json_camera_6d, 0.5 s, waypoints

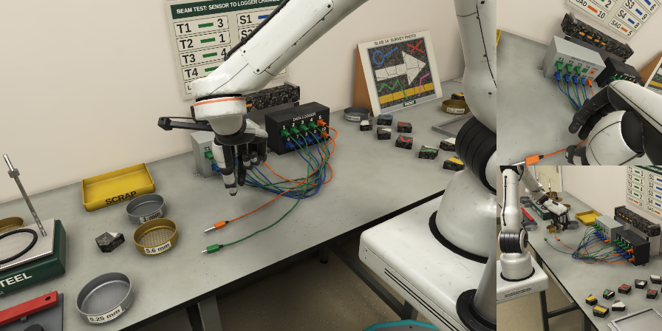R -33 41 807, 5 86 50, 17 -50 85, 19, tips 21 46 177, 34 86 178, 9 87 178, -14 57 94, -31 56 84. Base. Camera 539, -9 -87 -49
{"arm": {"position": [-0.033, 0.041, 0.807], "rotation": [-0.984, -0.042, 0.175, 0.172, -0.504, 0.846], "gripper": 0.019, "thumb": [0.021, 0.046, 0.177], "index": [0.034, 0.086, 0.178], "middle": [0.009, 0.087, 0.178], "ring": [-0.014, 0.057, 0.094], "little": [-0.031, 0.056, 0.084]}, "base": [0.000, 0.000, 0.000]}

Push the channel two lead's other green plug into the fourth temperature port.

{"arm": {"position": [-0.024, 0.127, 0.744], "rotation": [-0.947, 0.198, -0.252, -0.316, -0.440, 0.841], "gripper": 0.019, "thumb": [0.021, 0.045, 0.177], "index": [0.034, 0.086, 0.178], "middle": [0.009, 0.087, 0.178], "ring": [-0.014, 0.057, 0.093], "little": [-0.030, 0.056, 0.084]}, "base": [0.000, 0.000, 0.000]}
